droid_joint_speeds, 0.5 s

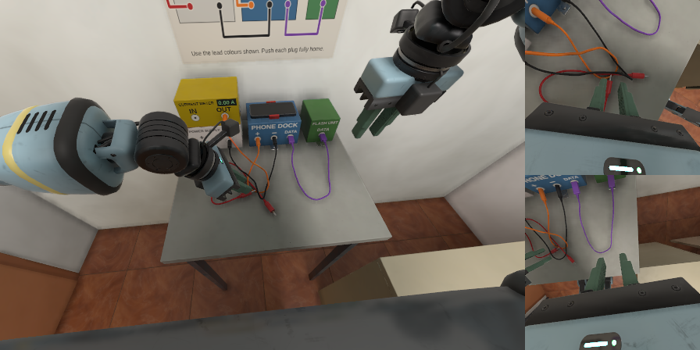R joints 152 51 -100 116 -76 89 -122, 475 -226 205, 18 1 -98, 10 -100 0, 26. L joints 122 36 -96 118 79 -53 16, 475 16 59, 19 -51 -84, -94 -35 0, 22. Torso joints 332. Base. Head -5 52. Camera 213 -7 425, 61 -5 -79, -9 -100 0

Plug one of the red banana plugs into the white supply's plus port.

[0.00, 0.00, 0.00, 0.00, 0.00, 0.00, 0.00, 0.77, -0.05, 0.01, -0.02, -0.01, -0.05, 0.03, -0.01, 0.80, 0.000, 0.000, 0.000, 0.000, 0.00, 0.00]
